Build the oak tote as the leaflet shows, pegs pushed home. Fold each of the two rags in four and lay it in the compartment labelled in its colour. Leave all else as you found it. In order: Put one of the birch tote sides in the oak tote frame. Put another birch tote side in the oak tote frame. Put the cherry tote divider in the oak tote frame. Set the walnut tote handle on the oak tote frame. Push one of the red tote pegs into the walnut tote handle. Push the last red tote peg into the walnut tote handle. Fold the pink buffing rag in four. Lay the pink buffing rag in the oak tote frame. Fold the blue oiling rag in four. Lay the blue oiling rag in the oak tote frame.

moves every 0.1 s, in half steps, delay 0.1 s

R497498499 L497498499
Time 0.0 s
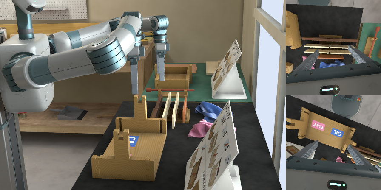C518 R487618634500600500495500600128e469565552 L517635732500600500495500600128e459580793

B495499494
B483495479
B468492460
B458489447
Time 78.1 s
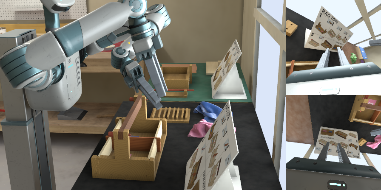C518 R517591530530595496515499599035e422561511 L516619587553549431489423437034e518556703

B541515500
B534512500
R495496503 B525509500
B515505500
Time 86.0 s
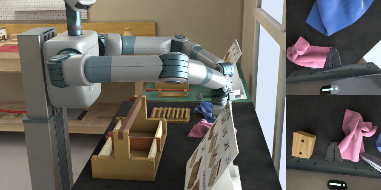C518 R575684644501600503527496596003e522585582 L592684677506598479591503542002e541601760

L495506499
hold
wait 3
R497498502 L496498500501502502500
R495488503 L497490499501504502500
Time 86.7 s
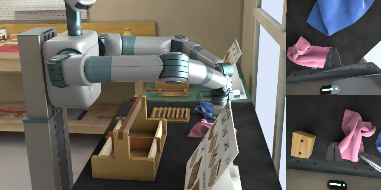C518 R575684645502600503527496596003e522585582 L592684677506598479591503542002e541601760

R493468504 L498470501501508502500
R489444504 L501446502502516499500
R480416509498498501500 L505416504503530498500
R469396515 L508398507504546500500
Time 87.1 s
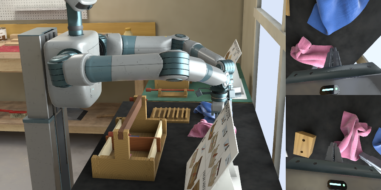C518 R574679645502600503527496596003e522582582 L592679677505598480593503537002e541600760

R461378525498496501500e486422503 L514380508506566499500e512442468
R452368532498494501500 L518368508509582500500e508434454
R443364542 L520362507510596497500e508432442
R437362550498492501500 L519360505511606496500e508434429
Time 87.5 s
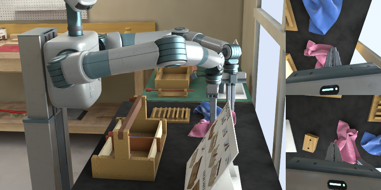C518 R567657650502600502524497597003e519566581 L595657679497599484600502494002e542588755

R434368561499494503500 L516368504510612494500e506436425
R433376568498492504500 L515374503509616492500e501436426
R434384577498492504500 L513382499508616491500e497440430
R436390585498492501500 L511388499507618489500e496442436
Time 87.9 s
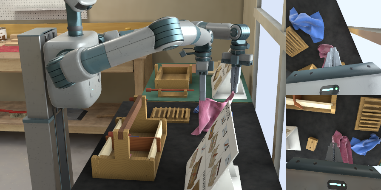C518 R557636661500600501521499598003e516552587 L598636679493599492577501436002e543577745

R435400592498492501500 L505398497506618487500e496450445
R437410596 L500410496505618488500e492456461
R443426595498494501500 L495428496503608489500e492464474
R451442588498494501500 L494442497501594490500
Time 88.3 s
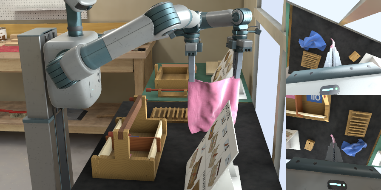C518 R547621676500600500517500599003e513542598 L599621678497600499522500402002e542568739

R465460571 L491460496500572493500
R473474550500496500500 L491474496500550496500
R485486527 L494486497501528497500
hold
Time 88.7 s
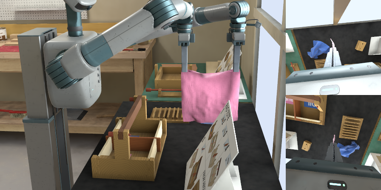C518 R542616686500600499515501599003e513539607 L598616678500600500488500401002e541566739

hold
L496498498500502500500
hold
hold
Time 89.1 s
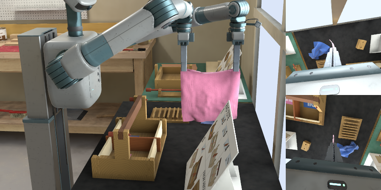C518 R542615686500600500515500599003e513539607 L598615678500600500486500401002e541565739

hold
hold
hold
hold
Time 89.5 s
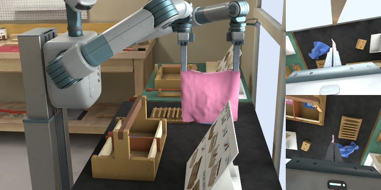C518 R542615686500600500514500599003e513539607 L598615678500600500486500401002e541566739

hold
hold
R495506496 L496504498
R496514493 L496514493
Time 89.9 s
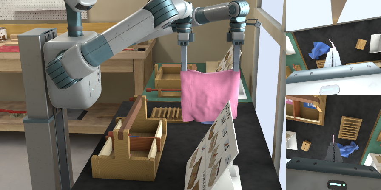C518 R542616686500600500514500599003e513539607 L598615678500600500486500401002e541566739

R495530482 L496528484
R494542473498500501500 L493542472497500499500
R491556457494500501500 L491556457496500500500
R491564443491500500500 L488566442491500500500
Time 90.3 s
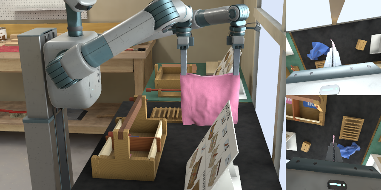C518 R541622683500600499515501599003e514542604 L598622674500600499486499401002e542569738

R488570431487500501500e508522470 L486570432488500502500e508546474
R486572423485500502500e506522471 L486572423485502502500e508548474
R486570418483500503500e507522473 L484570419482500501500e509550472
R485570417481500504500e507524473 L485570417480500502500e508554470
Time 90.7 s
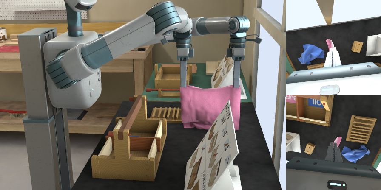C518 R540634671499600491515509599003e515545599 L596633663499600492486492401002e543576734

R485568417481500504500 L484568415480500502500
R485570417481500504500 L485568417480500502500
R485568417480500502500 L485568417480500502500
R484570415480500502500 L485570417480500502500
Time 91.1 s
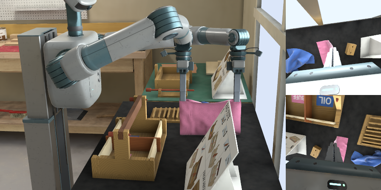C518 R538645657497598481514519597003e516549594 L594645649497598481486481403002e544585730

R485568417480500502500 L485568417480500502500
R485568417483500503500e507530480 L486568418482500501500
R487562425483498503500 L487562425483500503500
R487554434485500502500 L487554434485500502500e494544465
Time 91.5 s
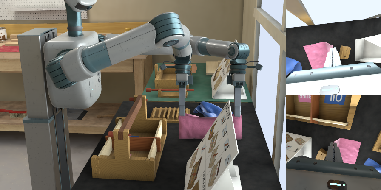C518 R536657644496596471514529595003e517553590 L592657636496596472486471405002e544595724

R490540450489500501500 L490540450487500501500
R492526466491500500500 L492526466
R495514482 L495514482
hold
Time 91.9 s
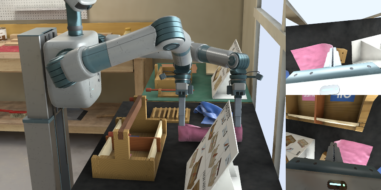C518 R535663637495594466513534593003e518556589 L591662629495594466486466407002e544599720

hold
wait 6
R500498509502500499500 L500498512
R505498520504500500500 L503498526503500501500
R510498542509498500500 L509498548506498499500
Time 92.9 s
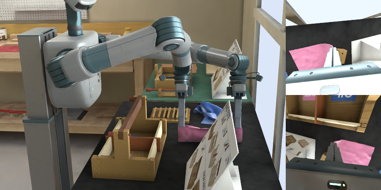C518 R535663637495594466513534593003e518556590 L591663629495594466486466407002e544599721

R515500563511496499500 L515498570511496499500
R518506584512496498500 L519504590514496497500
R519514597512496498500 L521512605513496499500e505494553
R519526602e524536574 L519526609
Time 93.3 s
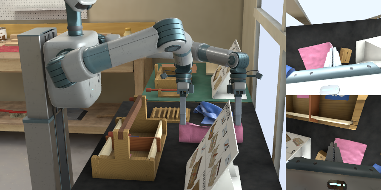C518 R537663647496596472512528595003e520559595 L594663640497596472488472405002e544598729

R517536603e525542587 L518536607
R513546596e524546590 L513544599
R511550588e520550588 L509550589
R508552574 L506552575
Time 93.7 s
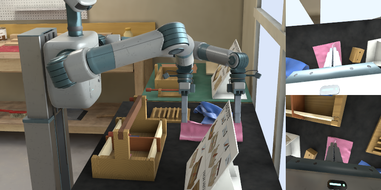C518 R540668662497597474511526596003e523564606 L597668655497597474489474404002e544600739

R506548563 L504548564
R505544553 L504544551
R502536543 L503536542
R500528532 L502528531
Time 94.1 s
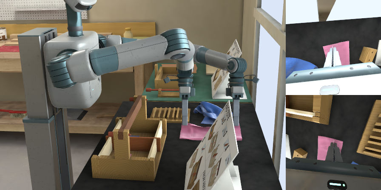C518 R541677673497597474511526596003e525571618 L598677667497597474489474404002e543605748

R500518521 L501518522
L500508512
R499504503
hold
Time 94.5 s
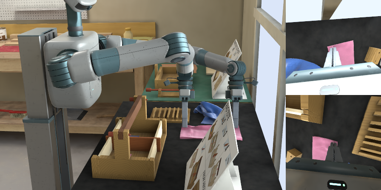C518 R542681678497597474511526596003e526575623 L599681672497597474489474404002e542607751

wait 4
L496498498
hold
hold
L496498498
L496496498499500498510
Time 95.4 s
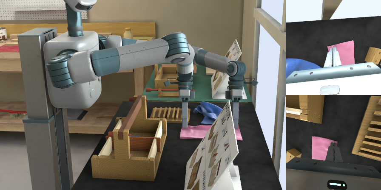C518 R542681678497597475511526596003e526575623 L599681672497597474489474404002e542607751

L497494499499500498509
L499492503500500500510
L499486510
L500478516503500501500
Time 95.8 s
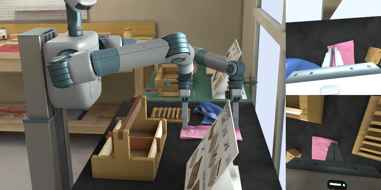C518 R542681678497597475511526596003e526575623 L599680672497597474489474404018e542607751

L501462525
L500446532503500498500
L496424537503500498500e498456529
R497496499500500500510 L487408542505500497500e496446537
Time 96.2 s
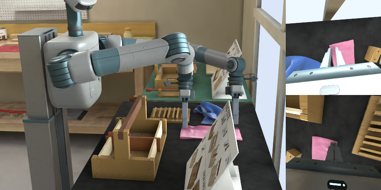C518 R542681678497597475511526596003e526575623 L599674676497597475489475404018e542603755

R497496499500500500507 L471394554504500495500e490438559
R498494501500500500506 L454390568505498493500e480440583
R498490508e500502504 L436396590506498490500e465442608
R499482514e498496513 L421404607507498489500
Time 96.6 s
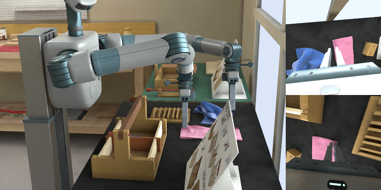C518 R542681678497597475511526596018e526575623 L595658685501597478488478403018e539592769

R501470522502500499500 L412410620509498488500
R506458527503504498500 L409414623509500488500
R517452522505512497500 L408414624509500488500
R533450509505526497510 L407414623508500486500
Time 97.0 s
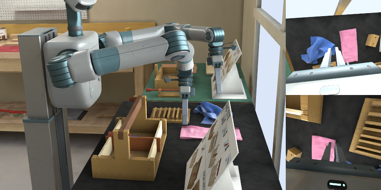C518 R543676682497597475512525596018e525572625 L581643704509598482488483402018e528584790

R556454489506544494500 L407414623508498486500e410460613
R574460472506562494523 L408414624509498488500
R593470456507578492500 L408414624509498488500
R604478448508586491500 L408414624509498488500
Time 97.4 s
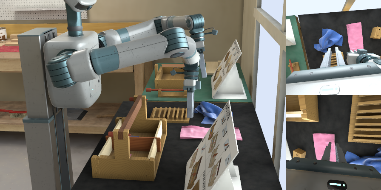C518 R552669681494598479537521591040e525571621 L566630725517598487487489401018e512578809

R611482444507592489500 L408414624511498487500
R611484444507592489500 L408416622511498487500
R612484443507592489500 L413420614509498488500
R612484445507592489500e504526500 L421428603507500489500
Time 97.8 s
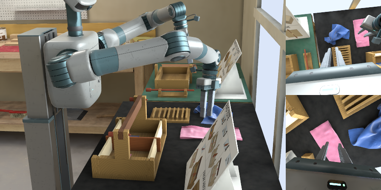C518 R570666672491599488578515561041e526574616 L552616745526596492488495401018e494577823

R613486444507592489500 L438444581507500492500
R610486446507588489500 L455458558
R597496452506578490500 L473476534
R578506460504564491500 L487486514
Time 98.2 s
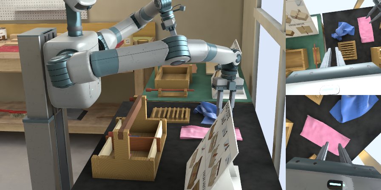C518 R589664664492600497599509515041e527579617 L542607758531595495488498401018e483578829

R553518472503544494500
R531524482501526495500
R513522490
R502518496
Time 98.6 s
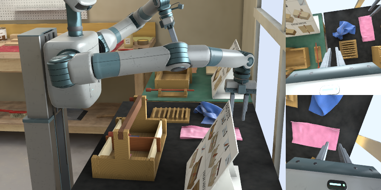C518 R598667659494600500599506489041e527585620 L541606759530595495488499401018e483578829

R499510498
hold
hold
hold
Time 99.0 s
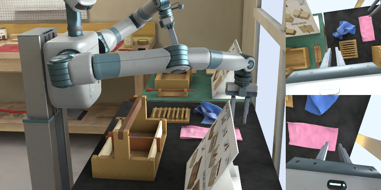C518 R599669659495600500599505489041e527586620 L541606759530595495488499401018e483578829

hold
R496496498500502500500
R496502498
R497510499500500500500
R498528501
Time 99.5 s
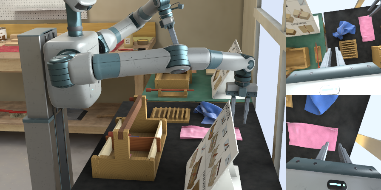C518 R599669659495600500599505488041e527586620 L541606759530595495488499401018e483578829

R502546503
R502560503
R502562503
R501554502
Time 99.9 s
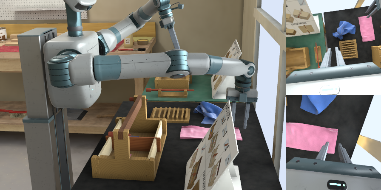C518 R600678660494600500599506489041e527594624 L541606759530595495488499401018e483578829

R498540501
R497526499
R496516498
R496508498
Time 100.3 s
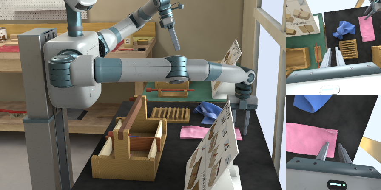C518 R600684661495600500599505489041e527598627 L541606759530595495488499401018e483578829

R496506498500498500500
hold
hold
hold
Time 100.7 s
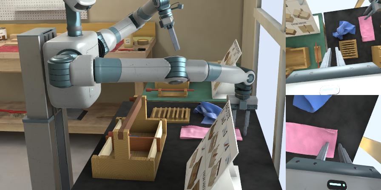C518 R600684660495600500599505489041e527599627 L541606759530595495488499401018e483578829

R495504499500500500500 L499498498
hold
hold
hold
R493504500500500500495
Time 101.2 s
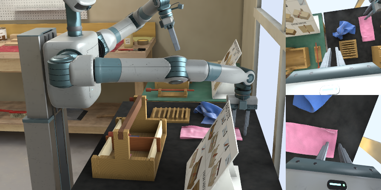C518 R600684660495600500599505489041e527598627 L541606759530595495488499401018e483578829

R490504499500500500484
R486504499
R481504499501500502490
R478504499
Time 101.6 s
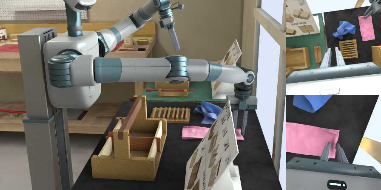C518 R599684661495600500599505489016e527597624 L541606759530595495488499401018e483578829

R478504499500500500493
R479504500500500500493
R479504500500500500495
R482504501501500502495
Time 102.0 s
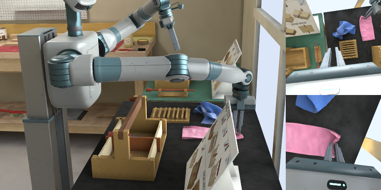C518 R597684661495600500599505489010e527595621 L541606759530595495488499401018e483578829

hold
hold
R491502500500500500500
R488494500
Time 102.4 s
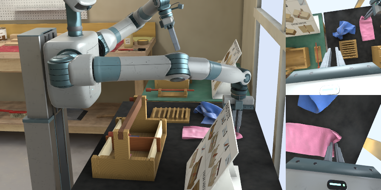C518 R596684661495600500599505489008e528594620 L541606759530595495488499401018e483578829

R484480500501500497500
R477458500500500496500
R472436500500500491500e497424463
R460424502499500489500
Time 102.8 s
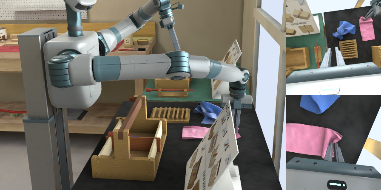C518 R594682661496600500599504489008e528590616 L541607759530595495488499401018e483578829

R449422504499500487500
R432426506498500485500
R423432507499500482500
R427442505499500482500
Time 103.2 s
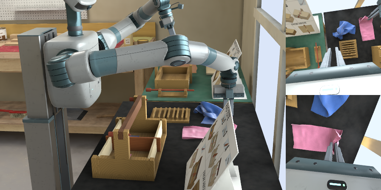C518 R586669662505600499599495490008e524568606 L541606759530595495488499401018e483578829

R439456502499500487500
R462472501
hold
R493496500500500500500
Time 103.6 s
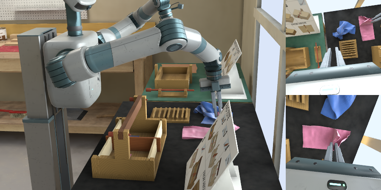C518 R577662663513599498599487490008e521559602 L541606759530595495488499401018e483578829

hold
hold
hold
hold
